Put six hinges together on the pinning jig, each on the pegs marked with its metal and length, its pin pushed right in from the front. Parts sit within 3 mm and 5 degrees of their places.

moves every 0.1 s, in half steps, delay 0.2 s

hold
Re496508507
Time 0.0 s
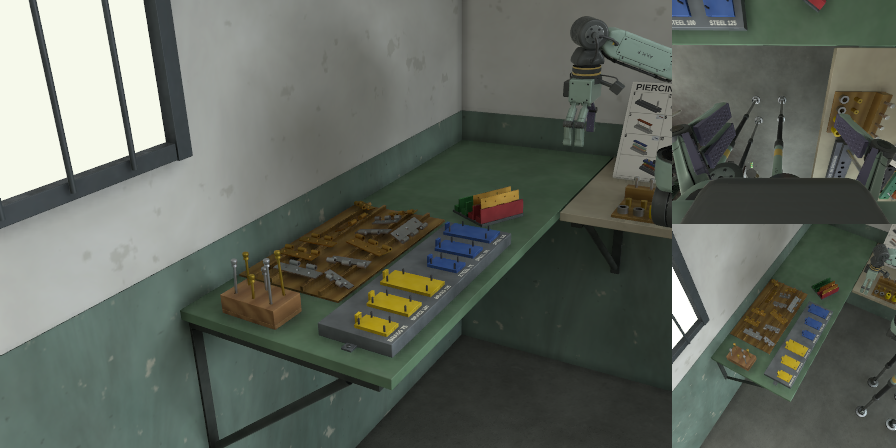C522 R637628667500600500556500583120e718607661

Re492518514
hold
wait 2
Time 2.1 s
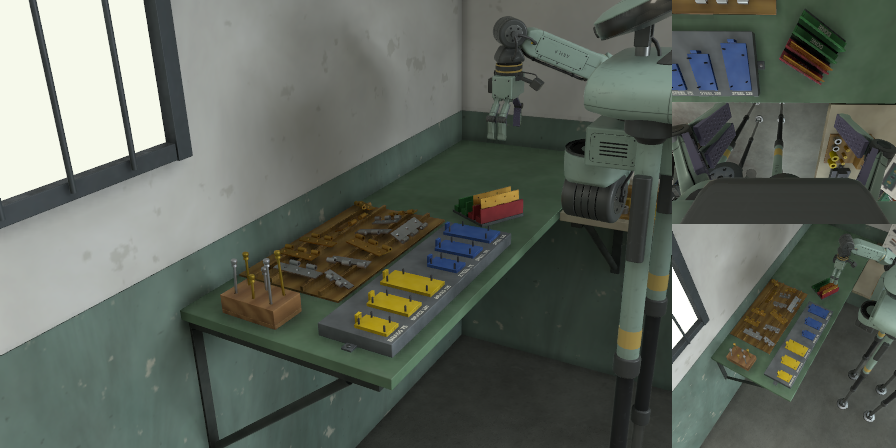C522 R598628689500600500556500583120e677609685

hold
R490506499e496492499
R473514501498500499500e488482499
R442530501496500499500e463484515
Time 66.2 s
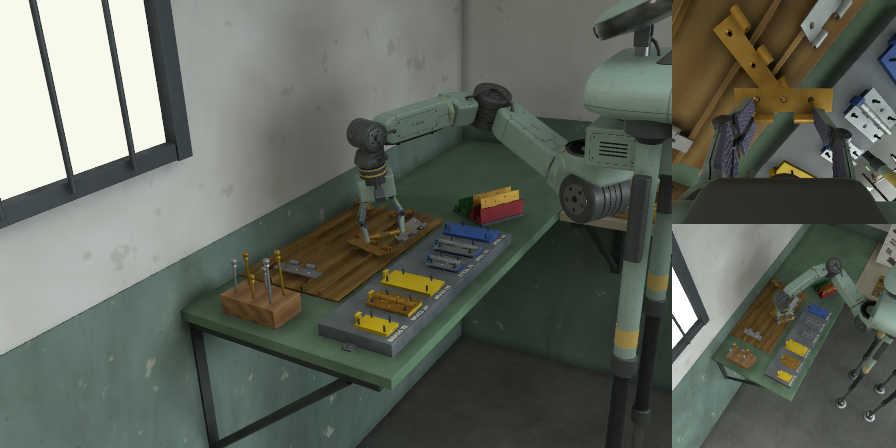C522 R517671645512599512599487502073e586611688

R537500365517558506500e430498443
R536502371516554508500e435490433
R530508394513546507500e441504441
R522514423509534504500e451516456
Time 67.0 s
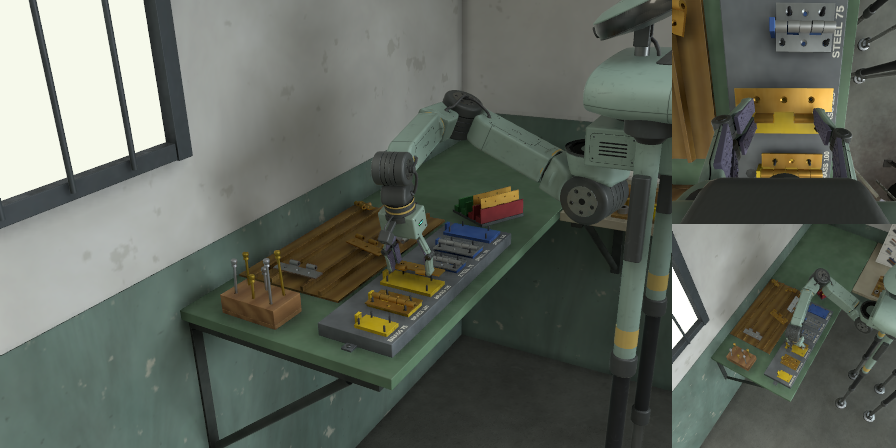C522 R529674603514597521582500443073e564610669

hold
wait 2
R500504500502500499500
R500510500503500497500
R500516500
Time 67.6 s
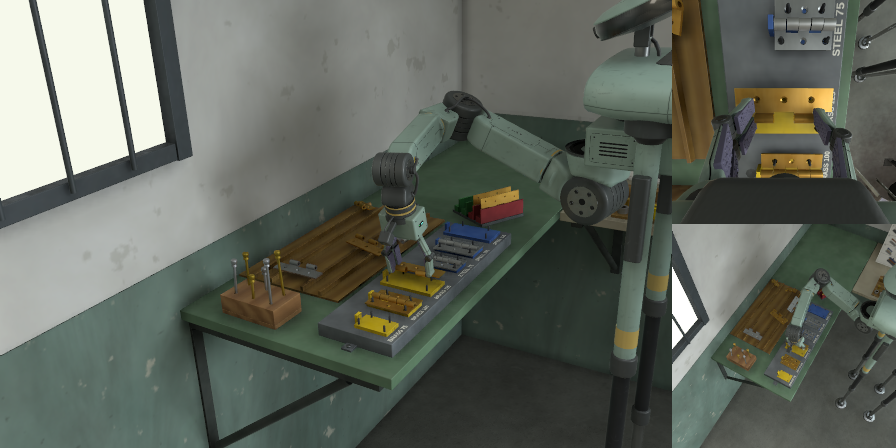C522 R529674603514597521582500443073e564610669

R500518500
R500518500
R500516500
R500510500
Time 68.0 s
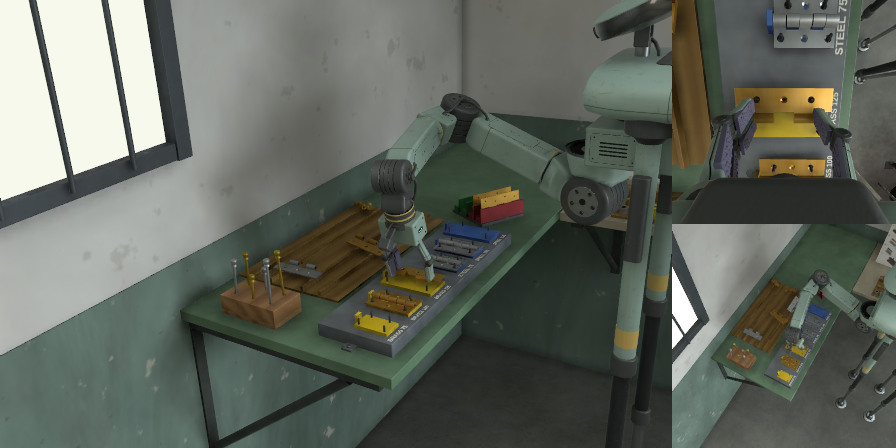C522 R529677603516596522582500443073e563611668

hold
hold
R500506500499500498510
R500506500499500498505
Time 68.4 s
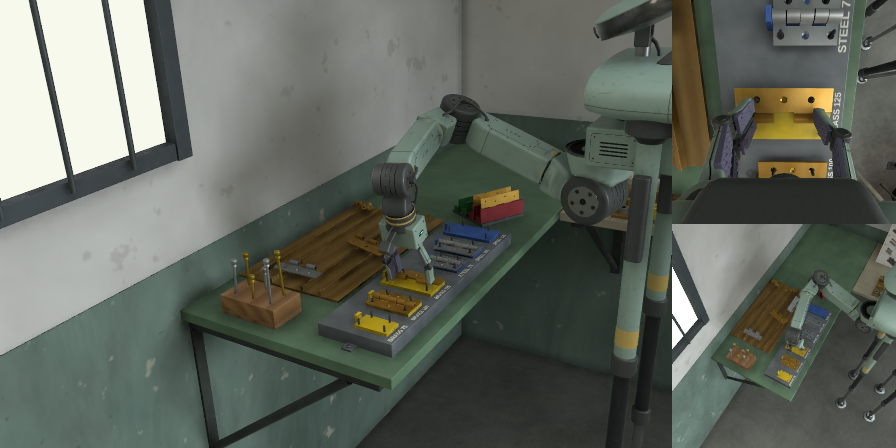C522 R529679603515596522582500443073e563612668

hold
hold
hold
hold
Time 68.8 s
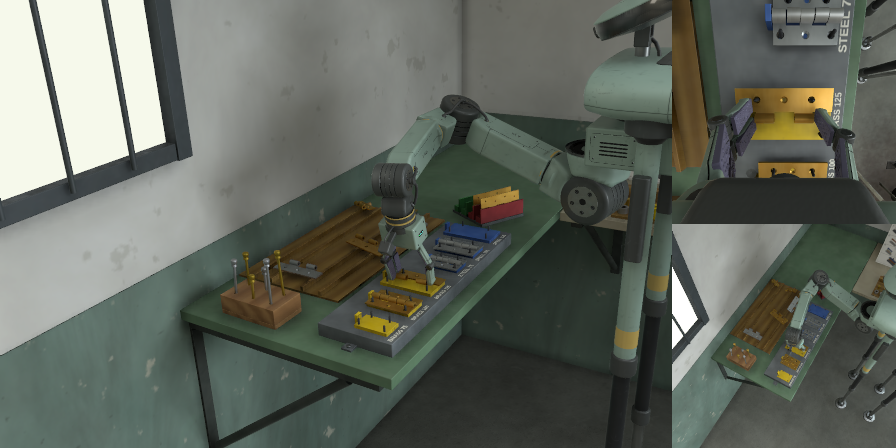C522 R529679603515596522582500443078e563612669

R500492500
R499482502501500498500
R497466512502510501500
R490458529503524505477
R476468562505554514500
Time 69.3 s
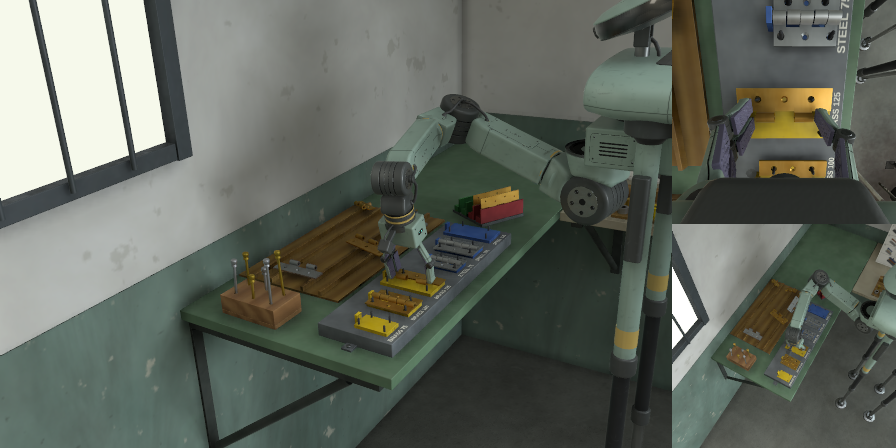C522 R529677603516596522582500443078e563611668

R464488592508582519500e546494547
R454500614509602521500e547512556
R452504620509608521500e547508549
R451506624511612521500e548494539
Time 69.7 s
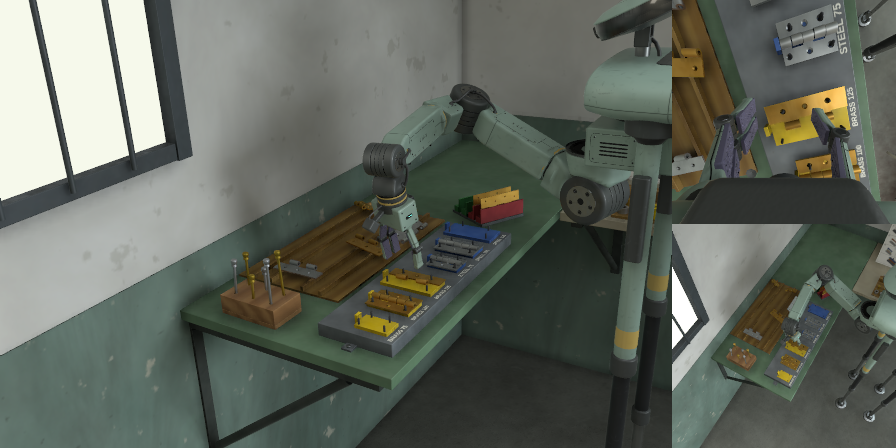C522 R524671615515597520557508418067e570607674

R451504624511612521500e540506535
R452504620511610520500e529522532
R455508616510606517500
R465514596509586513500
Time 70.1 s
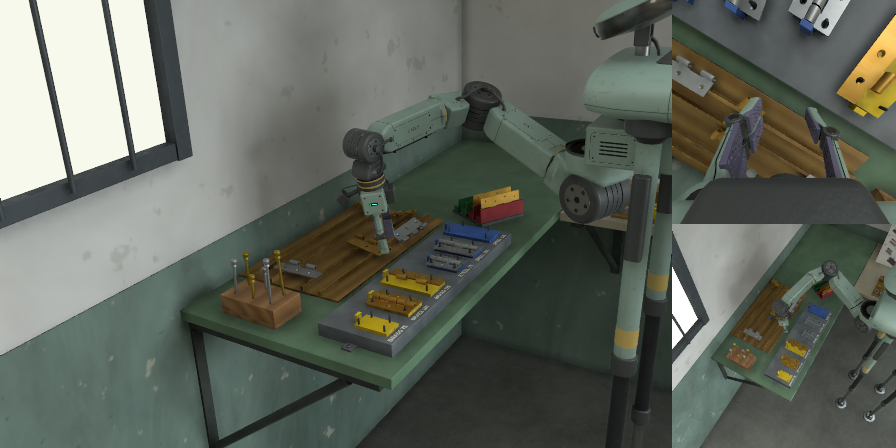C522 R515672640515598514481517403055e579609683

R476518568506560510500
R487518536505534505500
R495514513
hold
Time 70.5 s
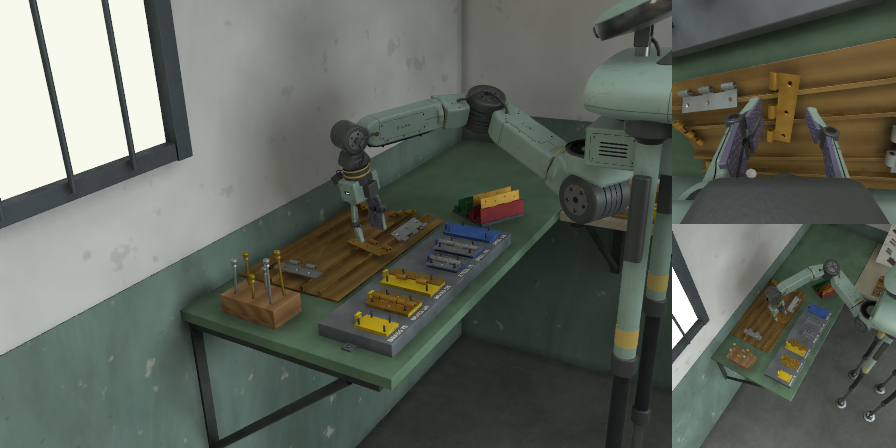C522 R507675661513599510425517436055e583612687

R500502500
hold
hold
hold
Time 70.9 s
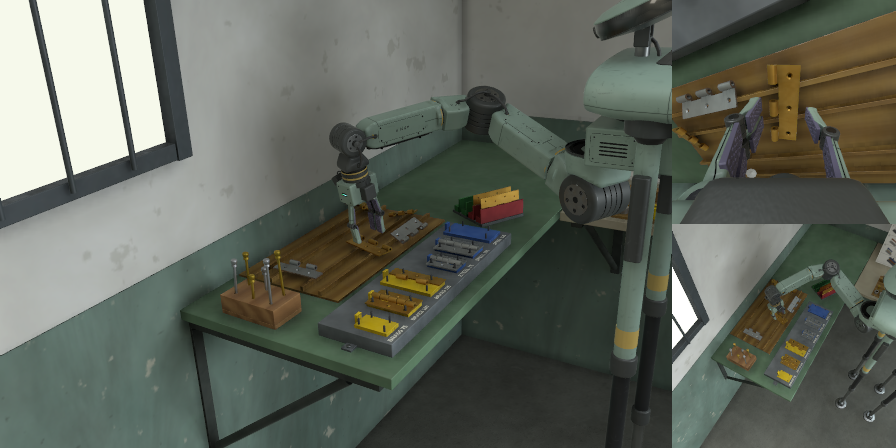C522 R507676661513598511424517438055e583612687

R502512501499500502500
R506524502
R507532504
R505532503499500502500
R504526501
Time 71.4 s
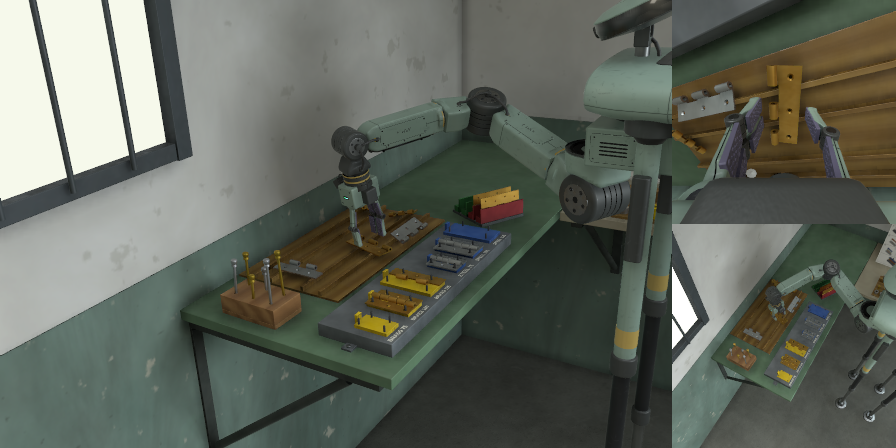C522 R507680662513599511423517438056e583613688

R502518501
R500508500
R500504500
hold
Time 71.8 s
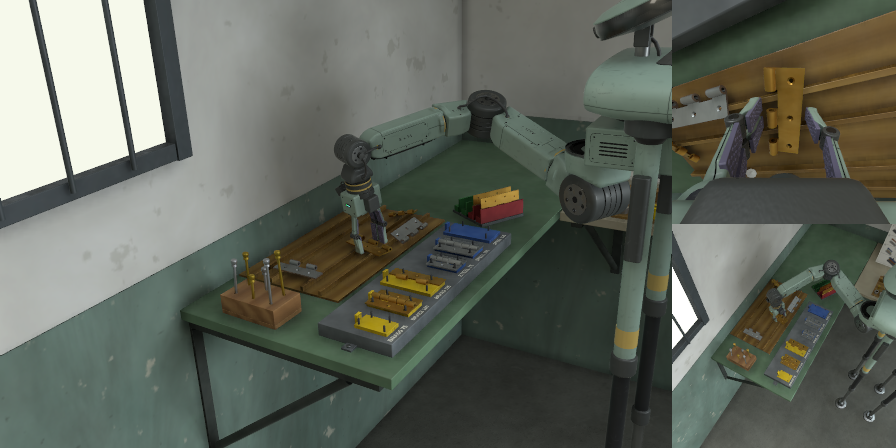C522 R508684662512599511423516438056e584615689

R500500500500500500481
hold
hold
hold
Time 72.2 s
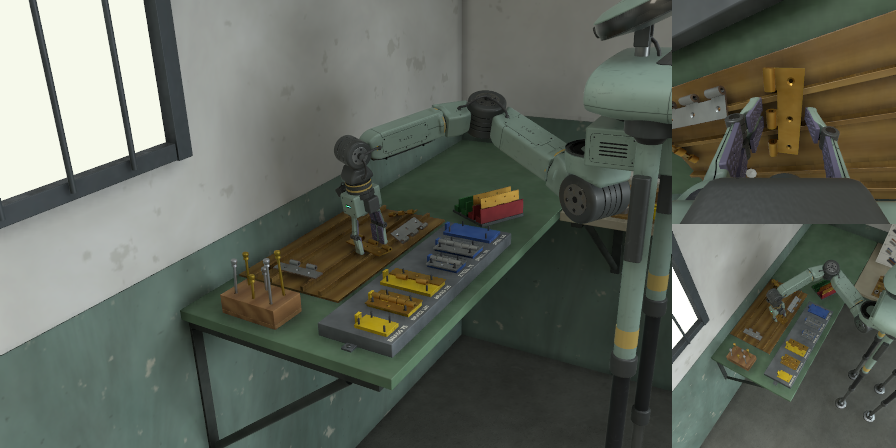C522 R508685662512599511423516438052e584616689

hold
hold
hold
R500500500500500500490
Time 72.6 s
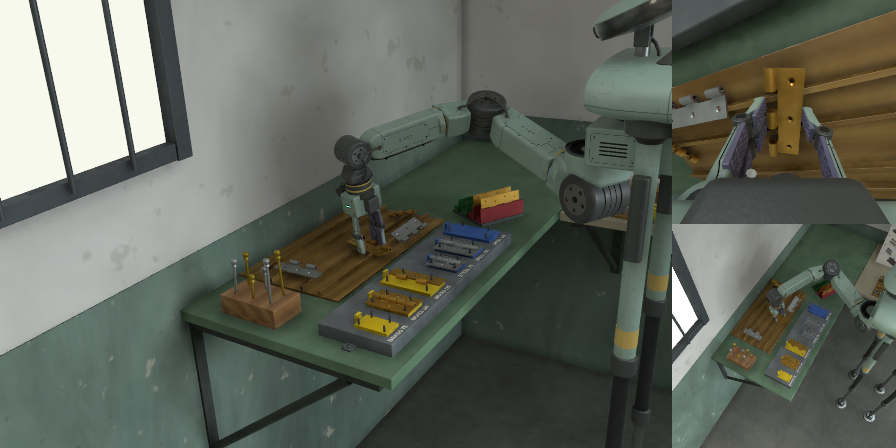C522 R508684662512599511423516438044e584615689

hold
hold
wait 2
R500488500
R500474500
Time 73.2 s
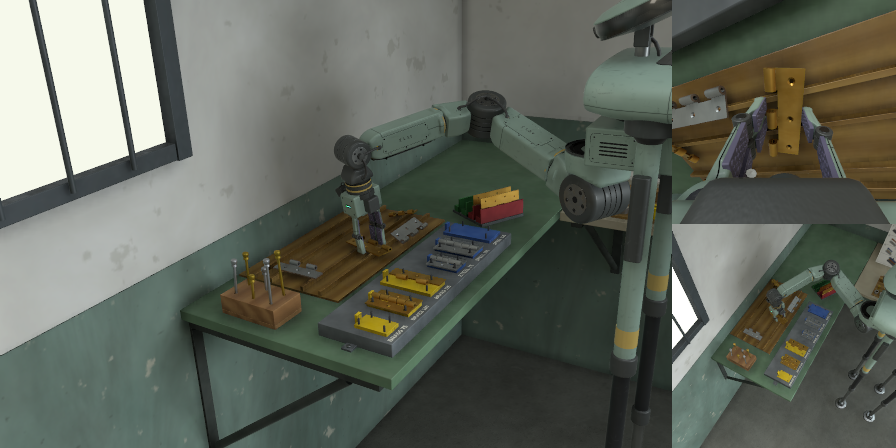C522 R508684662512599511423516438044e584615689

R502454494
R506446485500498500500
R514454454500494500500
R524476424501490498500
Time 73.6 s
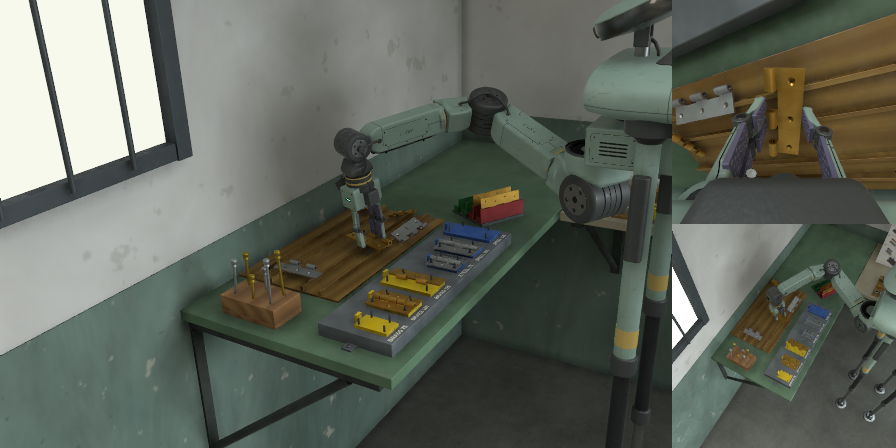C522 R508678661512599511423516438044e585613689

R531490397501486498500e483492485
R534494387501486498500e472516489
R536496385498486499500e466522487
R536496385499484498500
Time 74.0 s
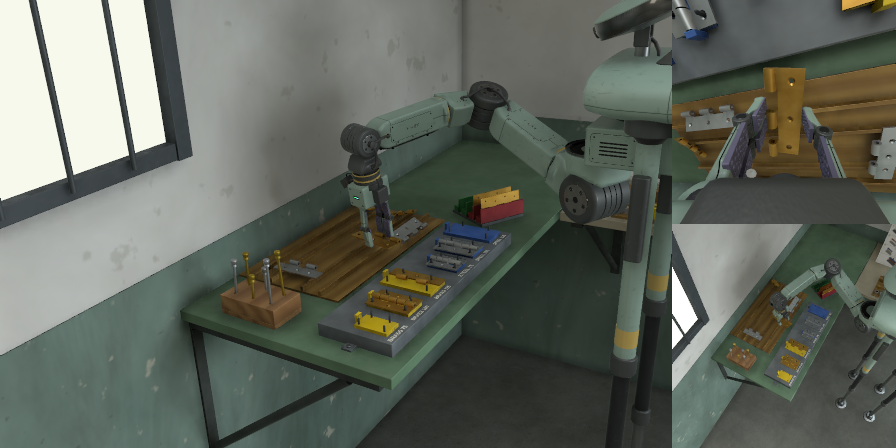C522 R513674645511599512428517432044e583609686

R536494385501484498500
R535494383501486498500
R535496383498486499500
R533498391498486499500
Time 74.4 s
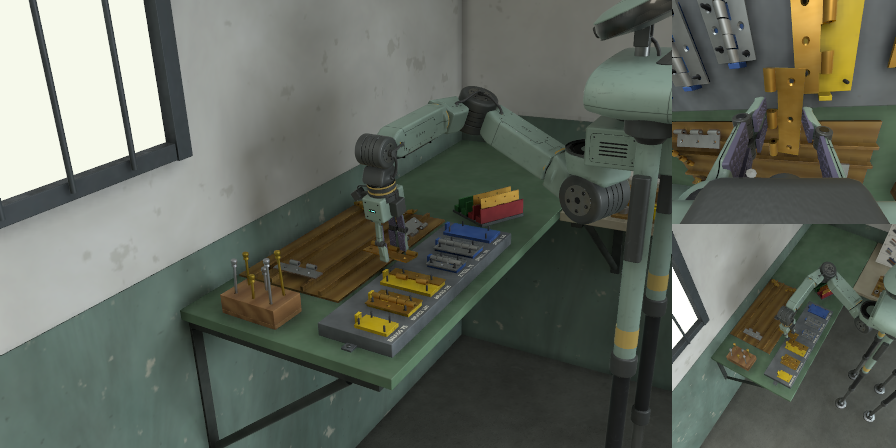C522 R520673622510598514436517425044e576611681

R528504410500488500500
R521510437501492498500
R511512468
R503510488498498499500
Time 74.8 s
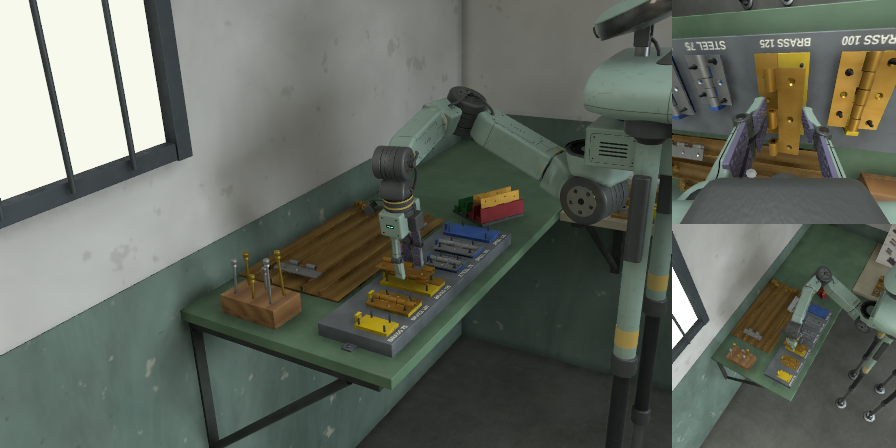C522 R527673600510598515444518419044e566608669

hold
hold
hold
R500500500
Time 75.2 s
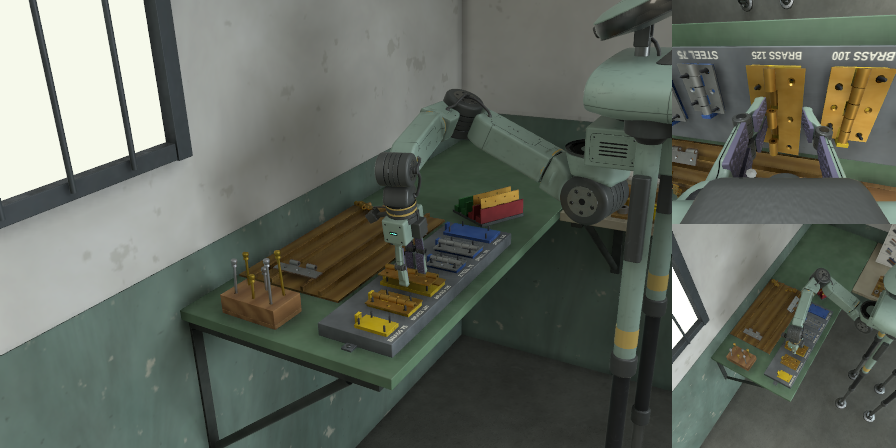C522 R527675598510598514444517419044e565609669

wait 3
R500500500504500499500
R500502500509500496500
R501504498509500498500
R501506498504500499500
R502510501
